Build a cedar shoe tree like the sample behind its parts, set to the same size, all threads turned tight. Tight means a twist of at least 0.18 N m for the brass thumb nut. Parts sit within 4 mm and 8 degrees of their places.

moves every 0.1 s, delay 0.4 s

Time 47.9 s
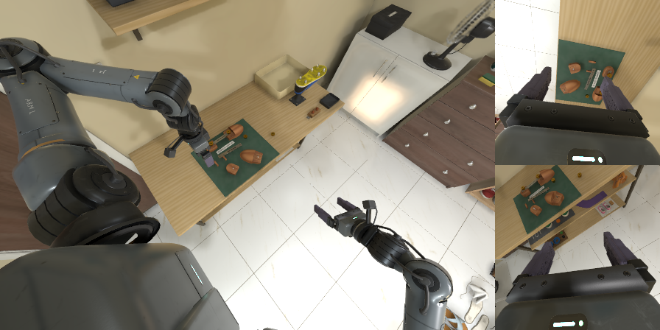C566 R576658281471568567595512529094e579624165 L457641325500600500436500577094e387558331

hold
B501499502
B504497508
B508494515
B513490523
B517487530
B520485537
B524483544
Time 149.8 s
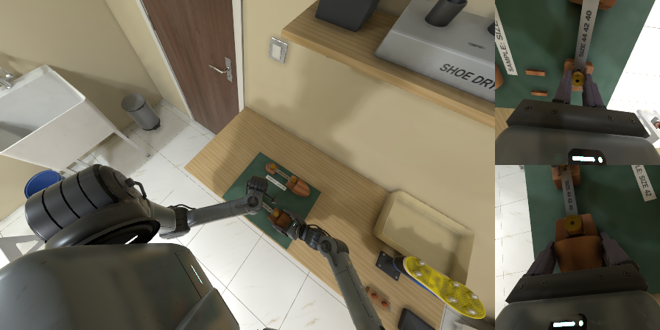C566 R536723276450575544566500575081e573628184 L507716301500600500426500433024e432654264

L500501500500555500500
L501501500500554500500
L501501500500554500500
L501501500500555500500
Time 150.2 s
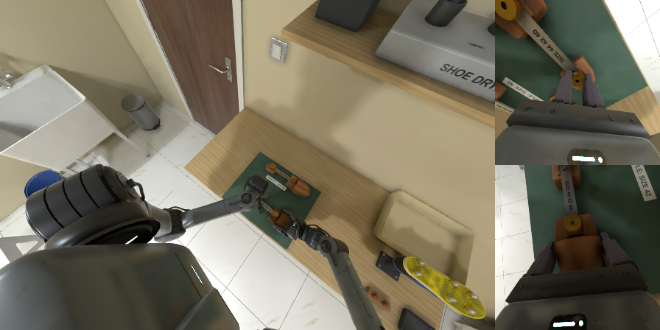C566 R536723276450575544566500575081e573628184 L507716301500600500401500511023e428654262

L501501500500555500500
L501501499500554499500
L501501499500554499500
L501501499500555500500
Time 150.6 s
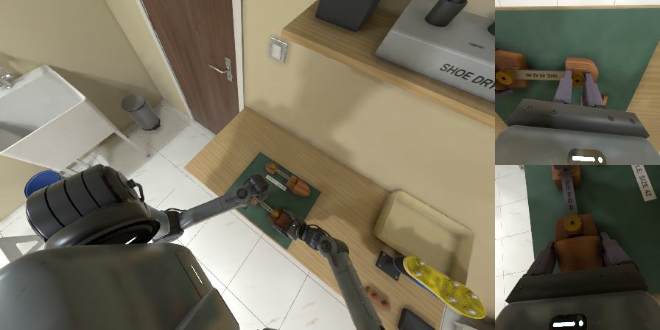C566 R536723276450575544566500575081e573628184 L506716301500600500443500582023e426654261

L501501499500555500500
L501501499500555500500
L501501499500554500500
L501501499500554500500
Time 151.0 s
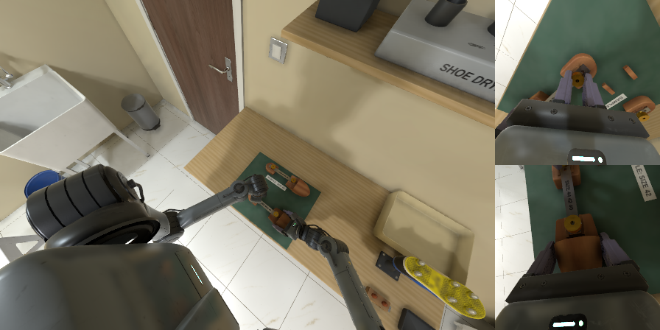C566 R536723276450575544566500575081e573628184 L506717301500600500523500597024e427654260

L501501499500555500500
L501501499499555500500
L500501499499554500500
L500501499500554500500
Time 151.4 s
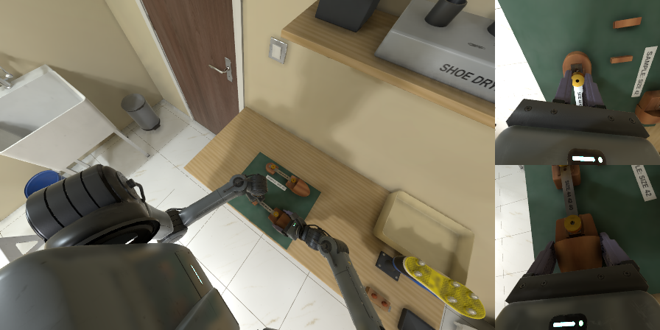C566 R536723276450575544566500575081e573628184 L506717301500600500588500547023e429654261

L500501499500555500500e507500507
L500501499500551500500e502500503
L500501499500531500500
L500501499499510500500
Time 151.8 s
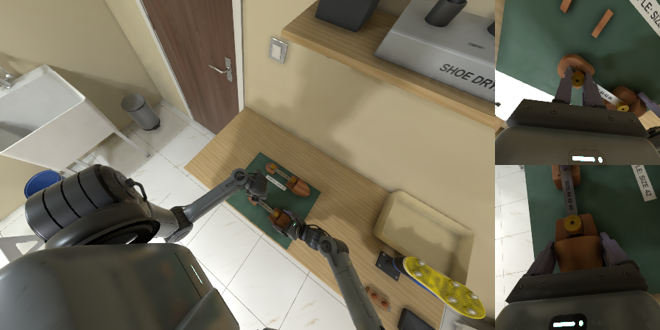C566 R536723276450575544566500575081e573628184 L507717301500600500594500465024e434654263

hold
hold
L500500500500500500500
hold
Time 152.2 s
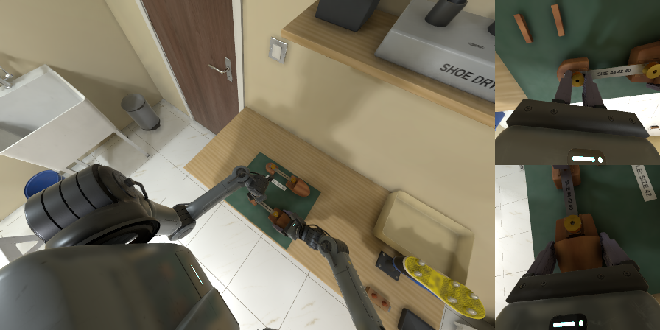C566 R536723276450575544565500576081e573628184 L507717301500600500550500413023e436654265

hold
hold
L500500500500499500511
hold
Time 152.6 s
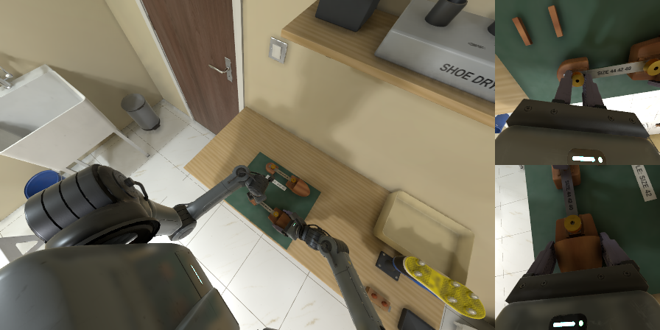C566 R536723276450575544565500576081e573628184 L507717301500600500548500412023e436654265

hold
hold
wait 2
L500500500500498500500
L500500500500479500500
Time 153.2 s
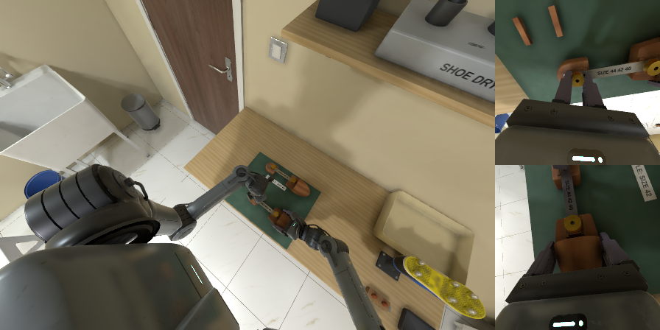C566 R536723276450575544565500576081e573628184 L507717301500600500548500413029e436654265

L500500500500456500500
L500500500500445500500
L500500500500442500500
L500499500501442500500
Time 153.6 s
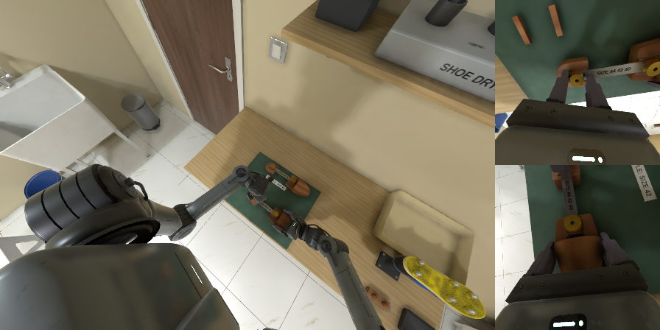C566 R536723276450575544566500576081e573628184 L507717301500600500554500416034e436654264

L500500500501443500500
L500500500500442500500
L500500500500442500500
L500500500501443500500
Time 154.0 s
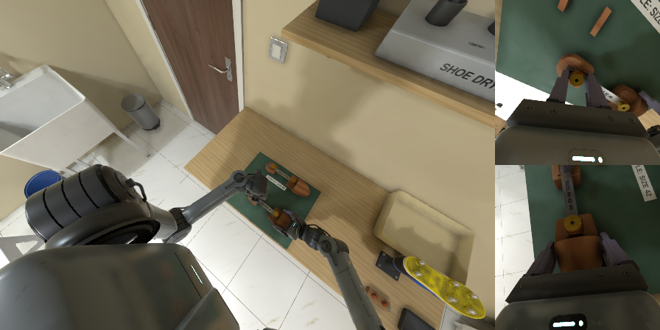C566 R541721279450575544567500575081e576626186 L512714304500600500599500483034e437652265

L500500501501443500500
L500500501500442500500
L500500500500442500500
L500500500500442500500
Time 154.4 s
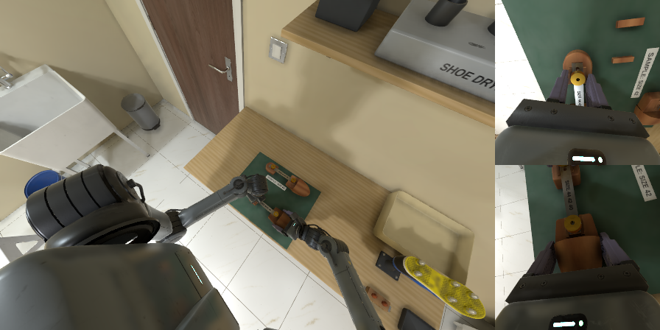C566 R541721279450575544567500575081e576626186 L512714304500600500575500566034e433652264

L500500500500444500500
L500500500500463500500
L500500501501486500500
L500500501
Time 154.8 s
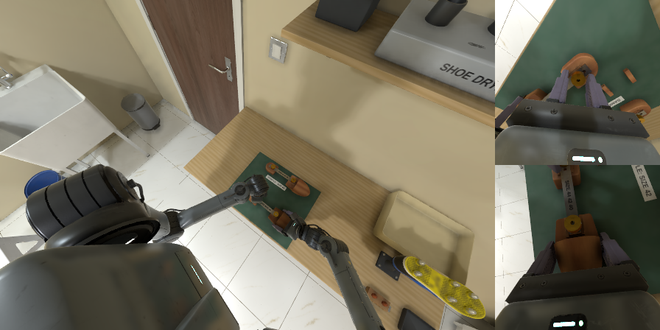C566 R536723276450575544566500575081e573628184 L507717301500600500494500600034e426654260

L500500500500500500500
L500500500500500500483
hold
hold
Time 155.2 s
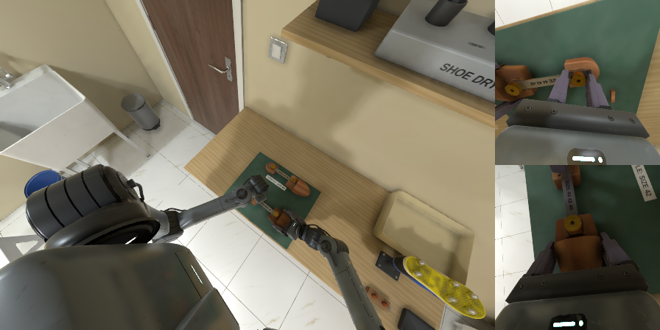C566 R536723276450575544566500575081e573628184 L507717301500600500451500587034e426654261

hold
hold
hold
L501500499499502500500
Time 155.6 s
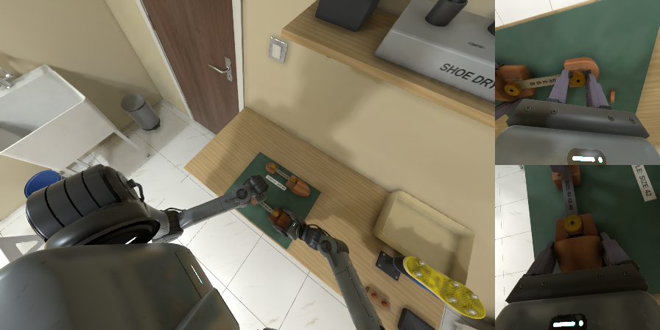C566 R536723276450575544566500575081e573628184 L507717301500600500451500587034e426654261

L500500499499520500500
L500501499500543500500
L500501500500555500500
L500501500500557500500
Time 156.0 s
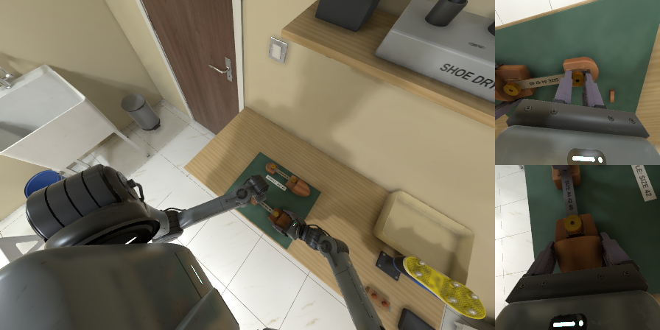C566 R536723276450575544566500575081e573628184 L507717301500600500451500587024e426654261

L500501501500557500500
L500501501500557500500
L500501501500557500500
L500501501500557500500
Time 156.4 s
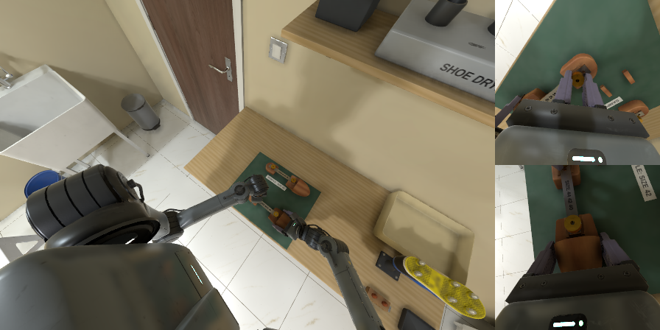C566 R536723276450575544566500575081e573628184 L507717301500600500514500599023e426654260

L500501501500558500500
L500501501500557500500
L500501501500557500500
L500501501500556500500
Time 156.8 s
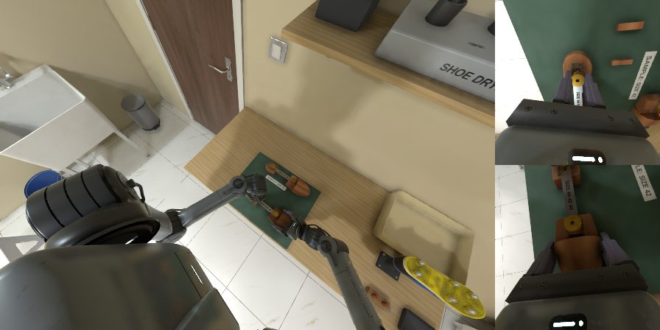C566 R536723276450575544566500575081e573628184 L506717301500600500586500552023e428654260

L500500501501538500500
hold
L500500501500502500500
hold
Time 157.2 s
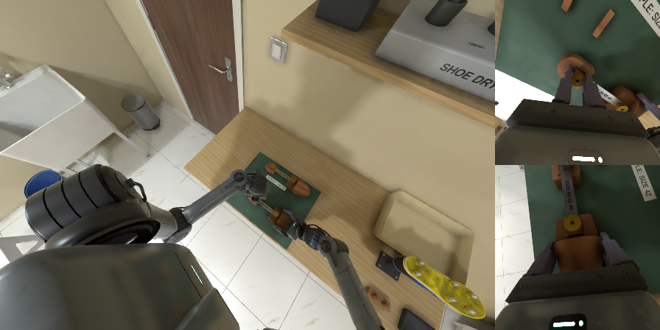C566 R536723276450575544566500575081e573628184 L506717301500600499594500466023e432654262

hold
L500501502500503500500e496500500
L500501502500506500500e497500500
L499500502500506500500
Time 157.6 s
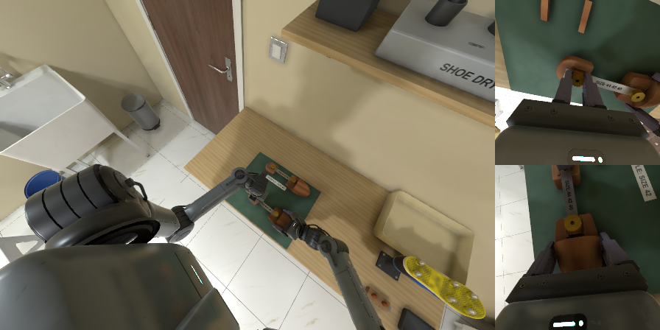C566 R536723276450575544566500575081e573628184 L506717301500600500584500446023e434654263

L499500503500506500500
hold
hold
hold
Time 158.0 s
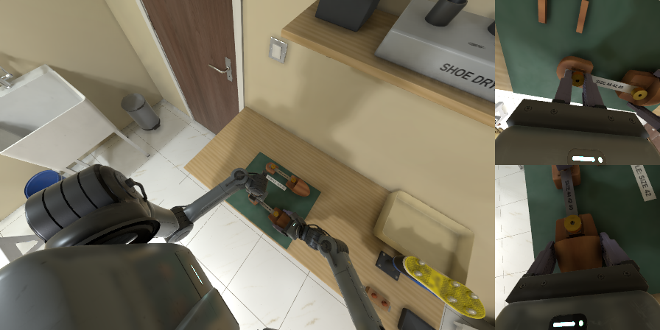C566 R541721279450575545567500574081e576626186 L512715304500600500580500440023e438652267

L499501502501475500500
L499501502501450500500
L499500502500442500500
L499500501500442500500
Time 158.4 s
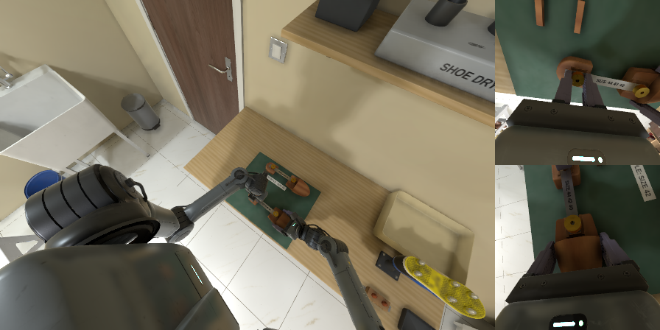C566 R541721279450574545567500574081e576626186 L512715305500600500578500437023e439652267

L499501501500441500500
L499501501500441500500
L499500501500441500500
L499500501500441500500
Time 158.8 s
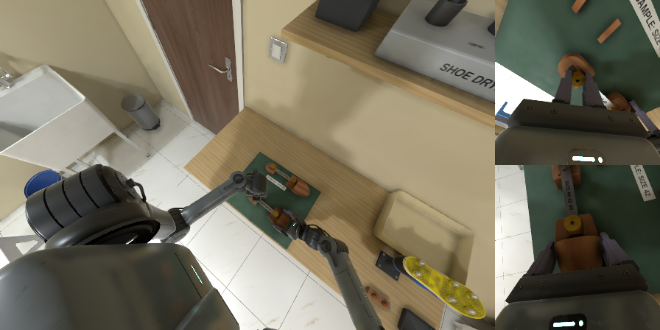C566 R536723276450574544566500575081e572628184 L507717302500600500600500503023e431654261

L499501500500442500500
L499501500500442500500
L499500500500442500500
L499500500500442500500
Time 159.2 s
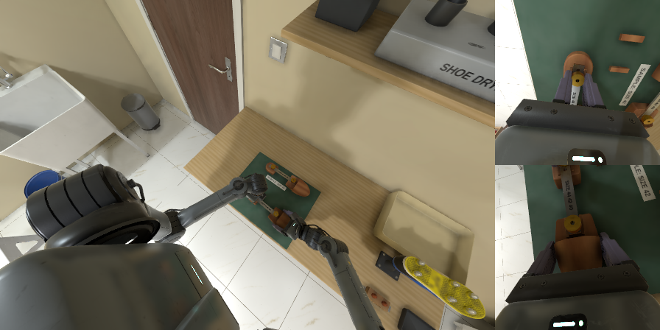C566 R536723276450574544566500575081e572628184 L506717302500600500559500581023e427654260

L499501500500442500500
L499501501499442500500
L499500501499442500500
L500501500500442500500
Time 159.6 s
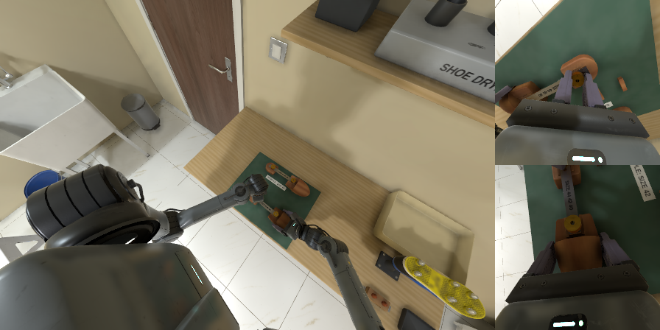C566 R536723276450574544566500575081e572628184 L506717302500600500474500596023e426654260

L500501500500442500500
L500500500500447500500
L500500500500467500500
hold
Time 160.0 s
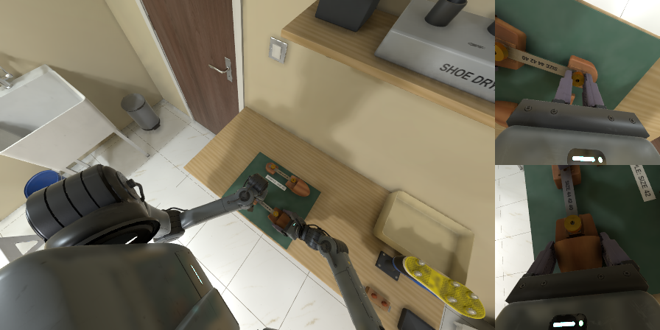C566 R536723276450574544566500575081e572628184 L506717302500600500408500540024e427654261

L500501500500499500500
hold
L500500500500504500500
L500501500500525500500
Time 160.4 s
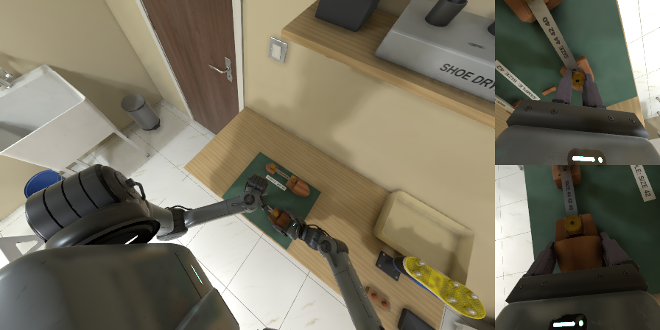C566 R536723276450574544566500575081e572628184 L506717302500600500402500478023e430654263

L500501500500547500500
L500501500500556500500
L500501500500558500500
L500501500500558500500
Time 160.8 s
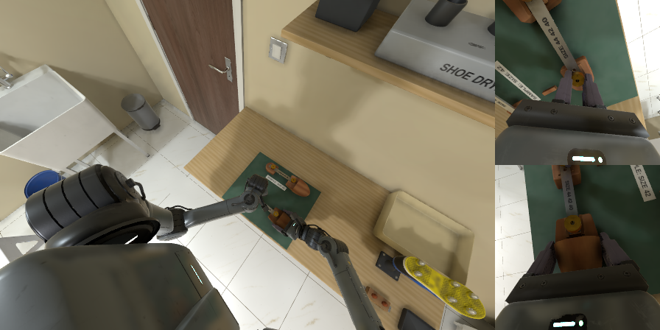C566 R536723276450574544566500575081e572628184 L506717302500600500401500485023e430654263

L500501500500558500500
L500501500500559500500
L500501500500559500500
L500501500500559500500
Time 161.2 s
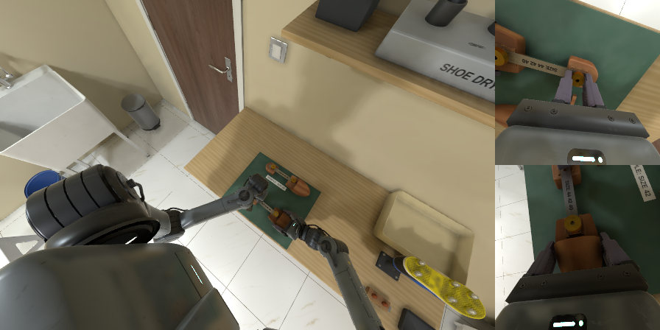C566 R536723276450574544566500575081e573628184 L506717302500600500423500563023e427654261

L500501500500558500500
L500501500500558500500
L500501500500558500500
L500501500500559500500
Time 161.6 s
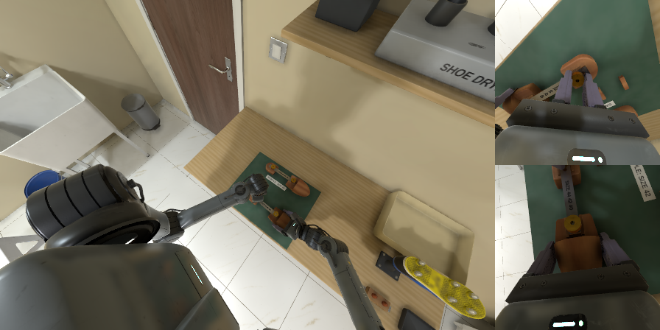C566 R536723276450574544566500575081e573628184 L506717302500600500500500600023e427654260

L500501500500559500500
L500501500500558500500
L500501501500558500500
L500501500500559500500
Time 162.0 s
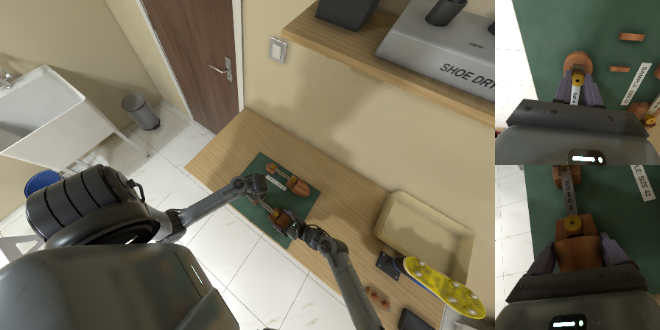C566 R536723276450574544566500575081e572628184 L506717302500600500584500554023e429654260

L500501500500559499500
L500501501500559499500e506500507
L500501501500556500500
L500500501500540500500
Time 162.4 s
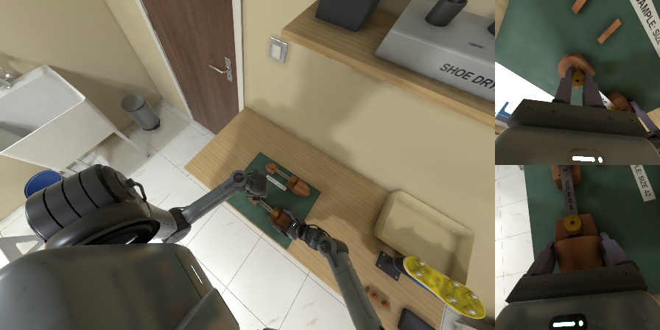C566 R536723276450574544566500575081e572628184 L506717302500600500598500480024e432654261

L500500500500524500500e499501503
L500500500501517500500
L499500500500516500500
L499500500500516500500e500500500
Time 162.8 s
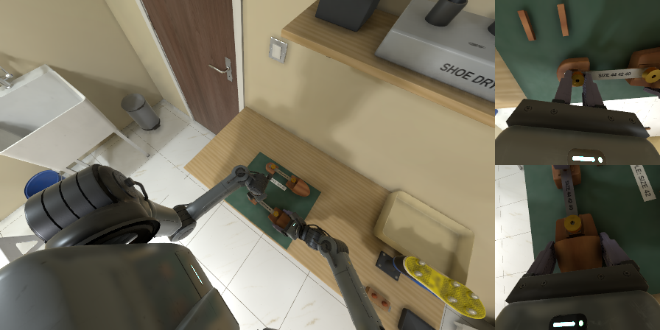C566 R536723276450574544566500575081e573628184 L506717302500600499552500414024e436654264

L500500500500516500500
L500501500500516500500e499500500
L500500500500515500500
L499500500500509500500
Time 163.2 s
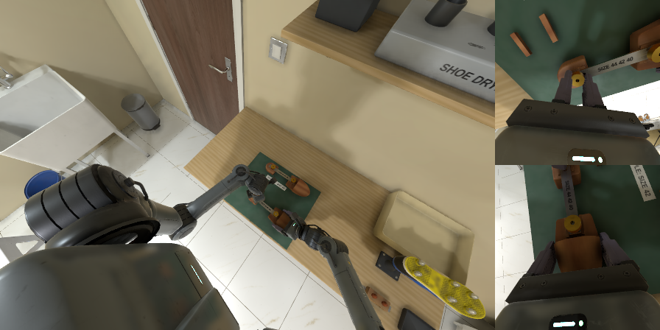C566 R536723276450574544566500575081e572628184 L506717302500600500528500404024e436654265

L500500500500504500500
hold
hold
R500500499500499500513 L500500500500501500526
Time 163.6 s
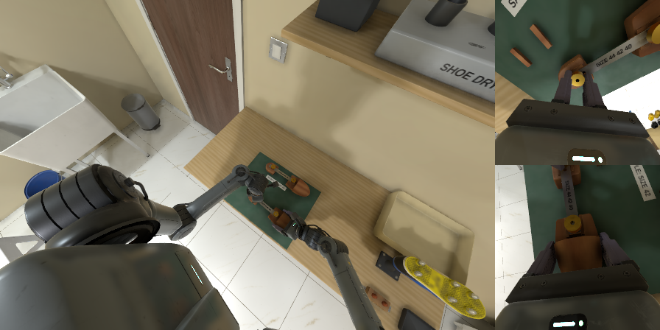C566 R536723276450574544566500575081e573628183 L506717302500600500508500400025e436654265

hold
hold
hold
hold
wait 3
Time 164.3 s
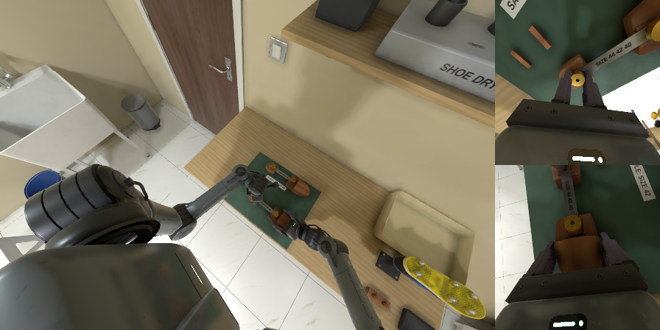C566 R536723276450574544566500575081e573628183 L506717302500600500506500400024e436654265

hold
hold
hold
hold
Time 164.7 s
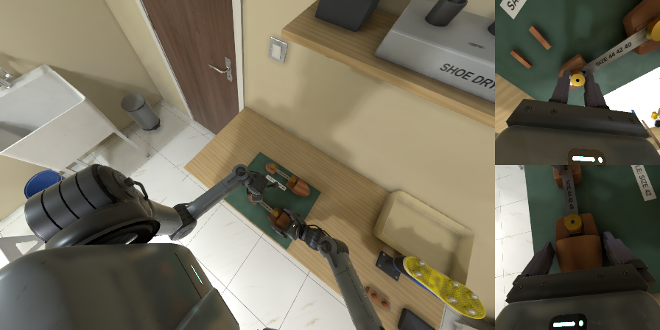C566 R536723276450574544566500575094e573628184 L506717302500600500506500400037e436654265

R500492500 L500490500500499499540
R500484500 L499480501500497498540
R502475500 L494476501500490492540e496498466
R501468498 L486476503501482486540e475498469
R501466490 L480481506503478484533e450498488
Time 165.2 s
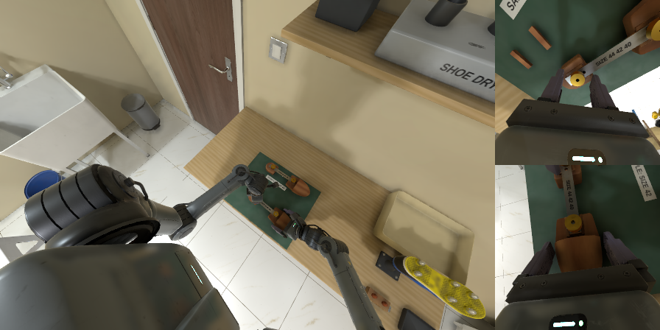C566 R536723276450574544566500575094e573628184 L506716302500600500506500400050e436654265

R506469481 L481486508504477483500e420494515
R509475476 L484488507505479483500e405484535
R509482475 L486489506506482485500e409472543
R509487475 L487490505506483486500e423465545
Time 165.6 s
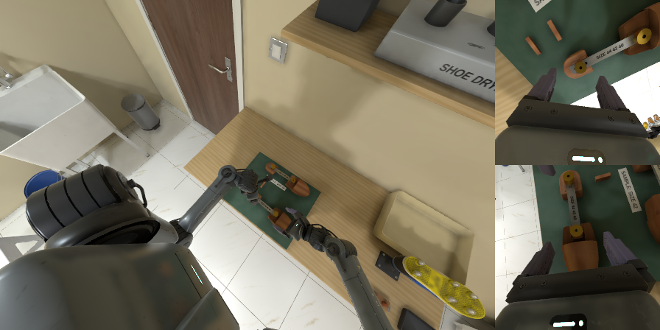C566 R537709274450574544566500575094e578622177 L501705304518598504530499404090e428653251

R509489477 L487490504506484487500e442464538
R506491481 L488492505506487490500
R504493487 L490495504505490494500
R503496493 L494497502503494496500
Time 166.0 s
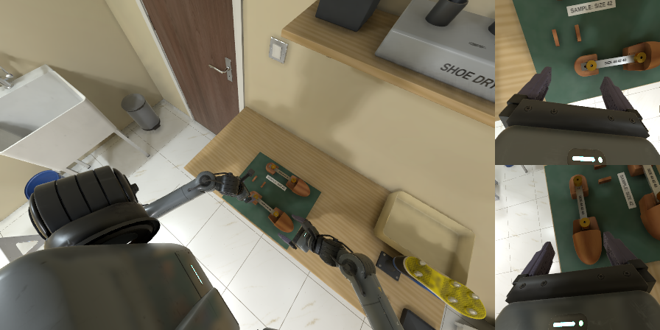C566 R541700264450575544566500575094e582618167 L495700306534592518553497415094e398647262

R502498498
hold
L500501501
hold
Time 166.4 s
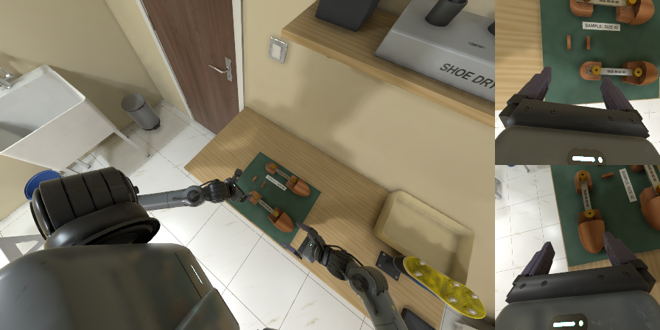C566 R548695259450574545567500574094e588612161 L496695311542585531566495425094e386633278

hold
hold
hold
hold
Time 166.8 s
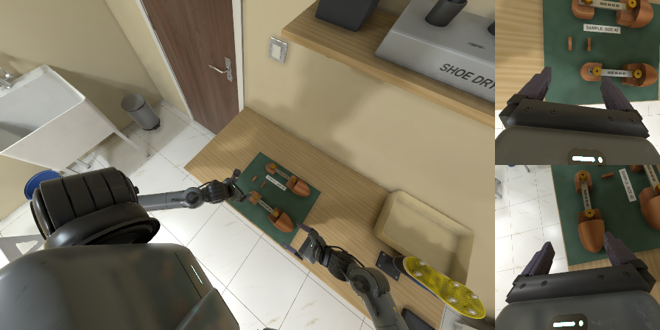C566 R543696256450574544566500575094e584613158 L490697308542585532568495426094e380635273

hold
hold
hold
hold
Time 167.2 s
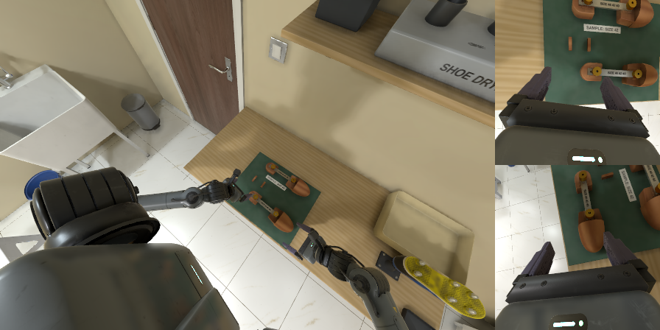C566 R543696257450574544566500575094e584613158 L490697308542585532568495426094e380635273

done
